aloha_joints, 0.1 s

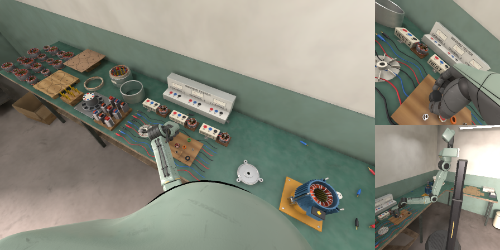R joints -39 12 86 -26 -71 46, 566 300 56, 0 0 -100, 100 -8 0, 29, tips 20 30 149, 30 78 150, 8 79 150, -13 48 75. Torso joints 753. Base. Head 19 54. Camera 99 25 923, 55 19 -81, 33 -94 0
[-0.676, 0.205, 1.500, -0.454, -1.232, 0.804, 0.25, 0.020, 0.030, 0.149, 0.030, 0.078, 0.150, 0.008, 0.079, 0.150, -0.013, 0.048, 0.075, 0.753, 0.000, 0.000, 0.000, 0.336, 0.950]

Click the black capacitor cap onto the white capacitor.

[-0.583, 0.124, 1.693, -0.392, -1.302, 0.662, 0.12, 0.021, 0.044, 0.146, 0.030, 0.072, 0.148, 0.008, 0.072, 0.148, -0.013, 0.049, 0.072, 0.753, 0.000, 0.000, 0.000, 0.333, 0.950]
